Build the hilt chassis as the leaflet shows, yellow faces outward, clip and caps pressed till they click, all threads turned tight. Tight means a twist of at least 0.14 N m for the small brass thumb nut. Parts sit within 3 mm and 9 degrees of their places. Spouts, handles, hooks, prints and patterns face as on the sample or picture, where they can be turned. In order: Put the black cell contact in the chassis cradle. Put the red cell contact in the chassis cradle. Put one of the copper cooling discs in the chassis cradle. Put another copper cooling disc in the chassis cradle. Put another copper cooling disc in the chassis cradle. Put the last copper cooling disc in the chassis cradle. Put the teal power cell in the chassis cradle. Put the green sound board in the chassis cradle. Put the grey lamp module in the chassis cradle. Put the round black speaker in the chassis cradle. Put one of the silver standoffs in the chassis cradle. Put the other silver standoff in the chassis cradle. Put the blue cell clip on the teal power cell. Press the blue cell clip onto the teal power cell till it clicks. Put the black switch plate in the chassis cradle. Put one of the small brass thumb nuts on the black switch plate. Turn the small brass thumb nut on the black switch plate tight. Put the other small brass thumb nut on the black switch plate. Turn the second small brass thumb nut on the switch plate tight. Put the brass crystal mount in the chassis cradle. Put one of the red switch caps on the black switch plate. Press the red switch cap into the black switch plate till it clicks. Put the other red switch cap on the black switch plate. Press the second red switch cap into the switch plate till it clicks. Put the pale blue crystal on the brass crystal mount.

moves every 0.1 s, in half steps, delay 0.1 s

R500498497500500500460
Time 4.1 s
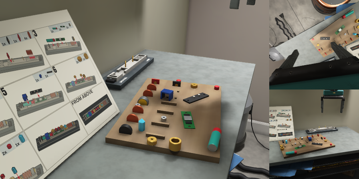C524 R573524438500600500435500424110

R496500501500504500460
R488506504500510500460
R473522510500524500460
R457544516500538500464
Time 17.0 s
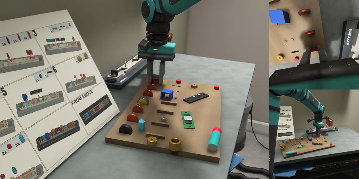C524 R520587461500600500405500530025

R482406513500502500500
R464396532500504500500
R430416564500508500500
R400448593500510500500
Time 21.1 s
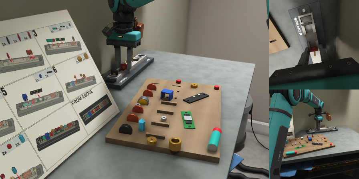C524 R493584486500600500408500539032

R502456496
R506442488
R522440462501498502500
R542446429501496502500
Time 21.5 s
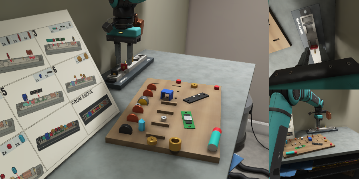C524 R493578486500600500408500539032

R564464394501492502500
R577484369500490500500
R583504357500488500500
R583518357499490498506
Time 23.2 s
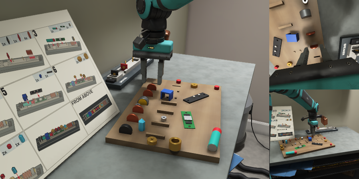C524 R516584448500600500405500530038

R502524499
hold
R500504497
hold
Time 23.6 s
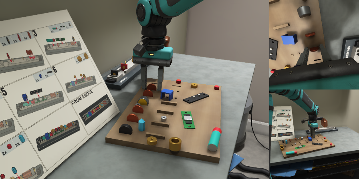C524 R516588448500600500405500530038

R500498497501500502486
hold
hold
hold
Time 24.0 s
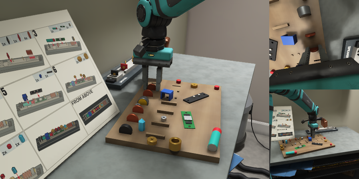C524 R516589448500600500405500530028

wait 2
R499486498
R499472498
R499448498
R500428503
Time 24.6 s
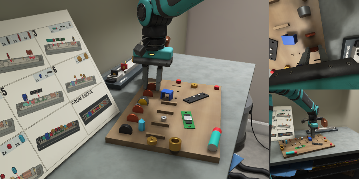C524 R516587448499600500405499530028

R495414534
R490410574502502499500
R482426620499504498500
R476446654499506498500
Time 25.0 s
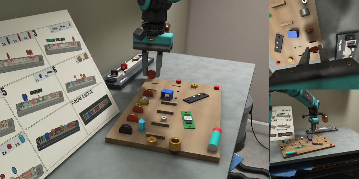C524 R515574454500600500405500531028

R473466673500508500500
R475480682500508500500
R474488685503510500500
R473496686503510500500
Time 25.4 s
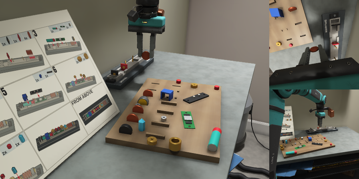C524 R511569480500600499406500534028

R475504679
R475514665500506500500
R482530627500506500500
R488546588
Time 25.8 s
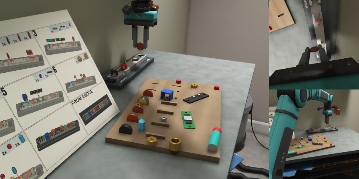C524 R507570507500600500408500538028

R493554548
R497552522
R498538507
hold
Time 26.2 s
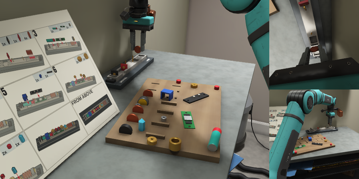C524 R506578516500600500408500540028

hold
R500498497
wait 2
R500500497
R500504497
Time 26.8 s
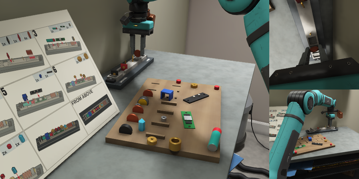C524 R506580516500600500408500540028

R499506498
R499506498
R500500497
R500496497
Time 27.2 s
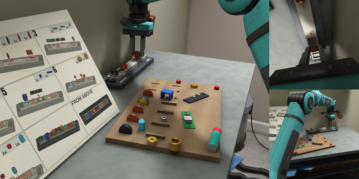C524 R506581516500600500408500540028

hold
R500498497
R500502497
R500506497
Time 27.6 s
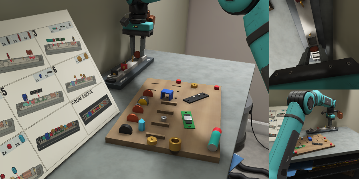C524 R506581516500600500408500540028

R500510497
R500514497
hold
hold
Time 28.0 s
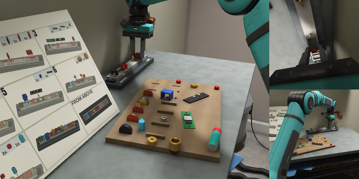C524 R506584516500600500408500540028

hold
R499498498
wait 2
R500498497500500500510
R500498497500500500507
hold
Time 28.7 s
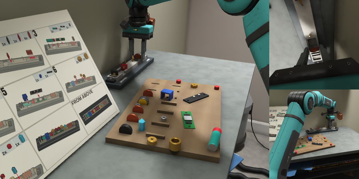C524 R506584516500600500408500540035

hold
hold
hold
hold
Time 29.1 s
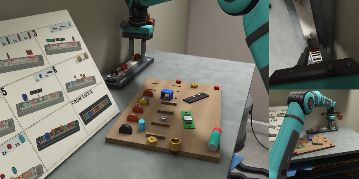C524 R506584516500600500408500540035

hold
R500486497
R500472497
R501450494
R501434484
R504432445503498500500
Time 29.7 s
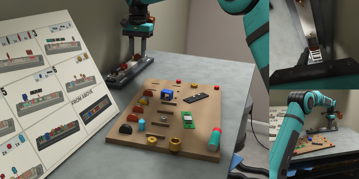C524 R506580516500600500408500540035

R508438400503496500500
R512456357500494500500
R516472332500494500503
R517490321500494500500
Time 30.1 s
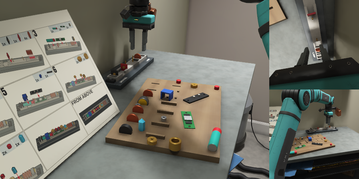C524 R507572502500600501407500538035

R517500314500492500500
R518506311500492500500
R519510313500492500500
R517516314
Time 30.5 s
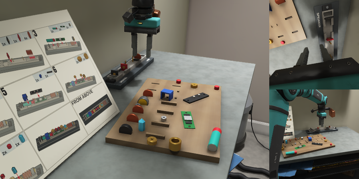C524 R509572474500600501406500534038

R518522318500494500500
R515530335497494500500
R513536359497494500500
R509540404
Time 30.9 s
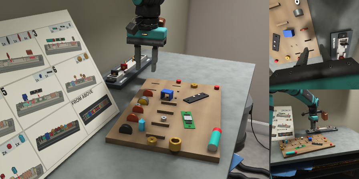C524 R512576447500600501405500531038

R505542442
R503530473
hold
hold
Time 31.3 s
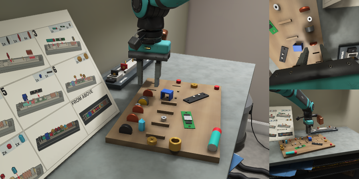C524 R512582438500600500405500530038

R500500497
hold
hold
R500510497
R500522497
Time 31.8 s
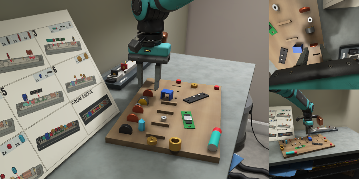C524 R512582438500600500405500530038

R502532499
R502534499
R502524499
hold
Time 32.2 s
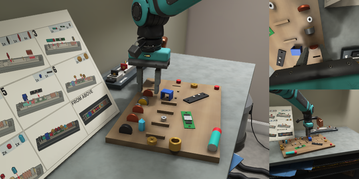C524 R512587438500600500405500530038

hold
hold
R500498497500500500485
hold
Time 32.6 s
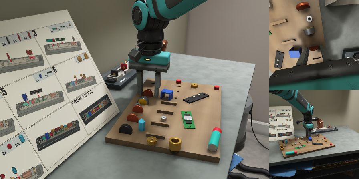C524 R512589438500600500405500530038

hold
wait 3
R500486497
R500472497
R500448497
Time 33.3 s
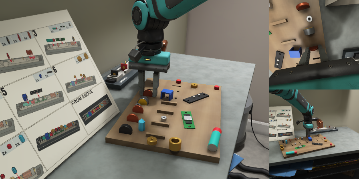C524 R512588438500600500405500530028

R499430506
R496416535
R494412574502502499500
R493426619500504500500
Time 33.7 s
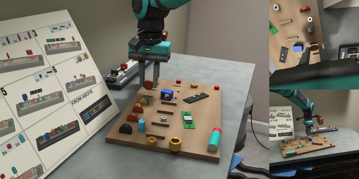C524 R512578440500600500405500530028

R491446653500506500500
R489464674500506500500
R489478684502506499500
R488484687503508500500
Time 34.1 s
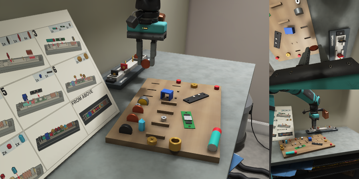C524 R511570463500600499405500533028

R488490687503508500500
R488496687501508502500
R487502685500506500500
R489508677500506500500
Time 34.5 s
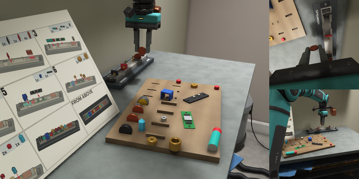C524 R509568491500600500407500536028

R490516661
R492532625503504500500
R494546584
R498554544
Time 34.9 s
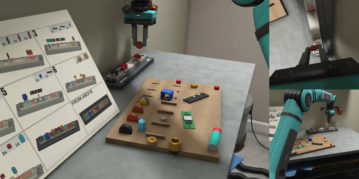C524 R508572515500600499408500539028

R499552518
R501536504
R500520500
hold
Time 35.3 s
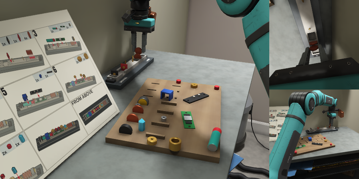C524 R507580519500600500408500539028

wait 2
R500498497
hold
R500500497
R500502497
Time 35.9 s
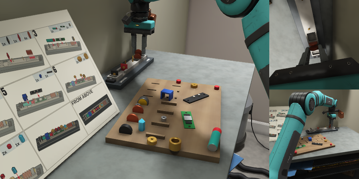C524 R507580519500600500408500539028

R500506500
R500506500
R500502497
R500496497
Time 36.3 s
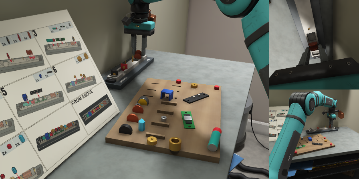C524 R507582520500600500408500539028

hold
R500496497
R500502497
R500506497
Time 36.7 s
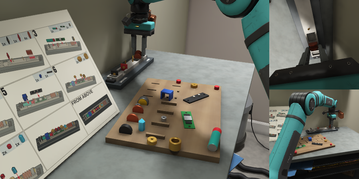C524 R507581520500600500408500539028

R500510497
R500514497
hold
hold
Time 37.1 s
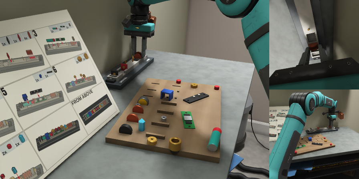C524 R507584519500600500408500539028

hold
R500498497500500500510
R500498497500500500507
hold
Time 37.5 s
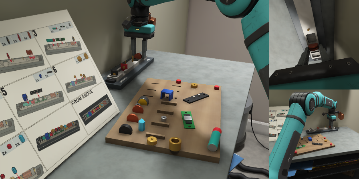C524 R507584519500600500408500539038

hold
hold
hold
R502486499
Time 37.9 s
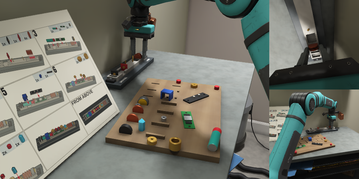C524 R507584519500600500408500539035

R500472497
R499450496
R498436484
R500434446
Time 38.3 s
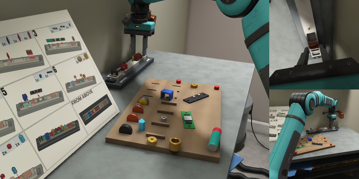C524 R507579519500600500408500539035

R498442400500498500500
R498456355
R496470329500496500503
R496484319500496500500
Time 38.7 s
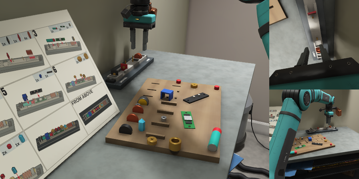C524 R507572502500600500408500538038

R497494314500494500500
R496498312
R498502311500494500500
R498504311499494498500
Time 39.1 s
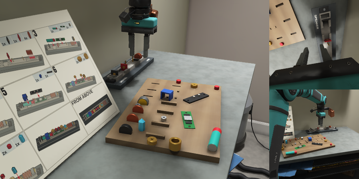C524 R506572474500600501407499536038

R498506311499494498500
R496508312
R496512312498494501500
R497516314
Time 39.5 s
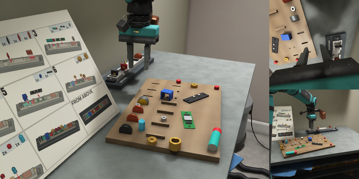C524 R505573446500600501406500533038

R497522316498494501500
R497526334
R497530358
R499536401500498500500
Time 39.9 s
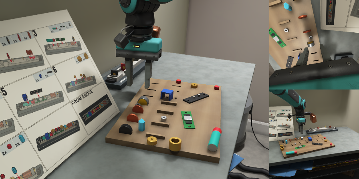C524 R504577419500600501405500531038

R499538441
R500530473
hold
hold
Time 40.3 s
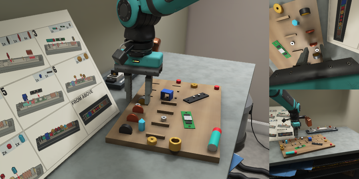C524 R504582412500600501405500530038

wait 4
R502498499
hold
R503498500
hold
hold
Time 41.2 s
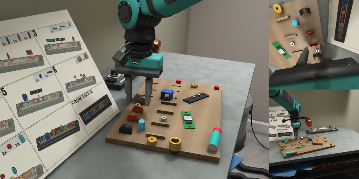C524 R504583412500600500405500530038

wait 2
R500510497
R500520497
R500532497
R500534497
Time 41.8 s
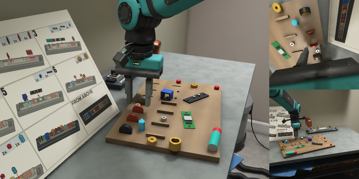C524 R504584412500600500405500530038

R500526497
hold
hold
hold
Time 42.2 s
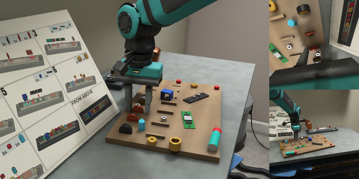C524 R504589412500600500405500530038

R500498500500500500485
hold
hold
hold
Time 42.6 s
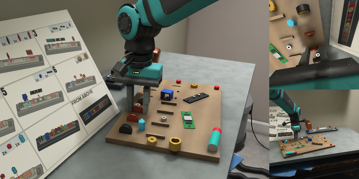C524 R504589412500600500405500530028

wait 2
R502486499
R502472499
R502450499
R501432504
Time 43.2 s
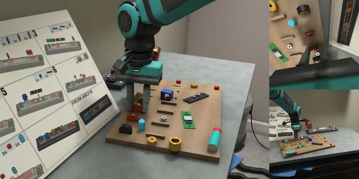C524 R504586412500600500405500530028

R502418533
R503416572500502500500
R505428618
R505448652500504500500
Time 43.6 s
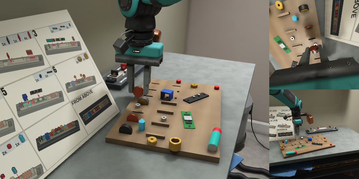C524 R505574420500600500405500531028

R506466674500504500500
R508478683500506500500
R507484686
R507488686502506499500
